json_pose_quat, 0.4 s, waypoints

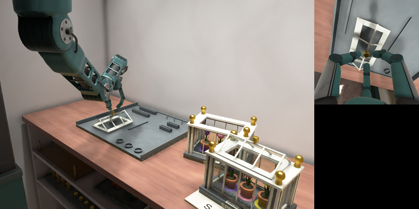R 529 340 114, 1 0 -100, -10 -99 0, 34, tips 0 -25 152, 22 13 152, -22 13 152. Base. Camera -224 -667 573, 69 64 -34, 69 -73 2
{"arm": {"position": [0.529, 0.340, 0.114], "rotation": [0.001, 0.999, -0.050, 0.003], "gripper": 0.034, "thumb": [0.000, -0.025, 0.152], "index": [0.022, 0.013, 0.152], "middle": [-0.022, 0.013, 0.152]}, "base": [0.000, 0.000, 0.000]}

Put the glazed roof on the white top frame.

{"arm": {"position": [0.527, 0.340, 0.107], "rotation": [0.000, 0.999, -0.051, 0.002], "gripper": 0.032, "thumb": [0.000, -0.023, 0.152], "index": [0.020, 0.012, 0.151], "middle": [-0.019, 0.011, 0.151]}, "base": [0.000, 0.000, -0.001]}
